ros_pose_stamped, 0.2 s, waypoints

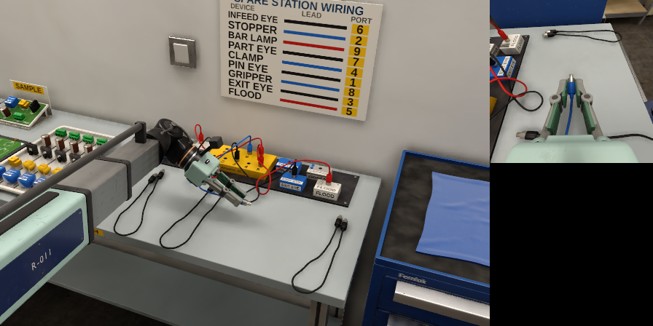R 765 -84 67, 1 -85 -53, -100 -1 0, 13. Base. Camera -130 -475 753, 79 33 -52, 39 -92 1
pose: {position: {x: 0.7655, y: -0.0836, z: 0.0665}, orientation: {x: 0.623, y: -0.615, z: 0.345, w: 0.338}}
gripper: {position: 0.0134}
base: {forward: 0.0000, left: 0.0000, turn_left: 0.000}

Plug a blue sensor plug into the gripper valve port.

pose: {position: {x: 0.7796, y: -0.0917, z: 0.1320}, orientation: {x: 0.642, y: -0.670, z: 0.260, w: 0.268}}
gripper: {position: 0.0003}
